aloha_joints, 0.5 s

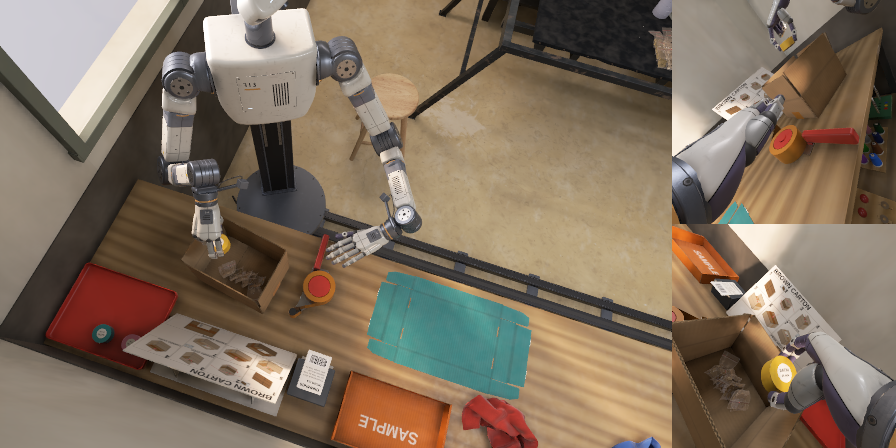R joints 15 20 -15 137 3 -103 29, 479 -207 1054, 17 -3 -98, 98 -13 17, 52, tips 15 13 124, 24 80 125, 6 80 125, -10 42 56, -22 42 51. L joints 17 28 -7 86 88 -80 -72, 523 191 918, 10 -41 -91, -21 88 -42, 30, tips 56 -104 74, 27 -144 97, 5 -153 102, -18 -145 97, -40 -123 85. Torso joints 793. Base. Camera 940 -23 2241, -36 13 -92, 19 98 6
[0.301, 0.480, -0.118, 1.498, 1.530, -1.391, -1.263, 0.31, 0.056, -0.104, 0.074, 0.027, -0.144, 0.097, 0.005, -0.153, 0.102, -0.018, -0.145, 0.097, -0.040, -0.123, 0.085, 0.269, 0.349, -0.269, 2.390, 0.052, -1.805, 0.512, 0.54, 0.015, 0.013, 0.124, 0.024, 0.080, 0.125, 0.006, 0.080, 0.125, -0.010, 0.042, 0.056, -0.022, 0.042, 0.051, 0.793, 0.000, 0.000, 0.000]

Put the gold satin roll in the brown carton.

[0.301, 0.480, -0.118, 1.497, 1.530, -1.392, -1.263, 0.31, 0.056, -0.104, 0.074, 0.027, -0.143, 0.098, 0.005, -0.154, 0.102, -0.018, -0.145, 0.097, -0.040, -0.122, 0.086, 0.140, 0.341, -0.269, 2.174, 0.084, -1.637, 0.512, 0.39, 0.016, 0.028, 0.122, 0.023, 0.072, 0.125, 0.006, 0.074, 0.124, -0.010, 0.042, 0.056, -0.022, 0.042, 0.051, 0.793, 0.000, 0.000, 0.000]
